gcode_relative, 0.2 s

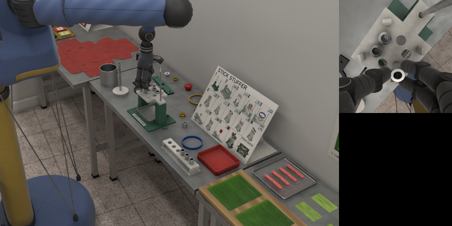R 554 -197 187, -4 0 -100, -74 -67 3, 12, tips 0 -18 176, 15 17 178, -15 17 178. Base. Camera -201 -2009 1330, 36 75 -56, 90 -43 1

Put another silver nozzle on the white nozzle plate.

G91 G1 X0.0 Y-0.5 Z-16.8 A0.0 B0.0 C0.0 S0.0
